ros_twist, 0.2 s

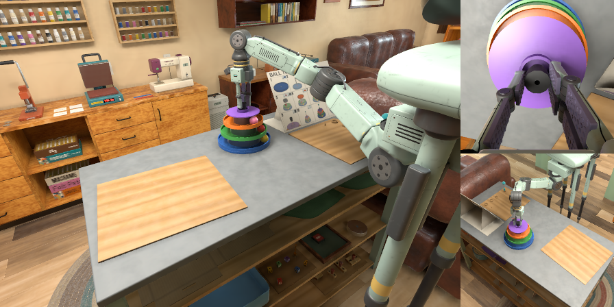R 819 162 186, 0 0 -100, 45 -89 -1, 30. Base. Camera -119 620 521, 81 -33 -48, -41 -91 -6

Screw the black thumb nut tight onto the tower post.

twist: {linear: {x: -0.002, y: 0.003, z: 0.000}, angular: {x: -0.03, y: -0.02, z: -1.04}}
gripper: {position: 0.001}
cmd_vel: {linear: {x: 0.000, y: 0.000}, angular: {z: 0.00}}
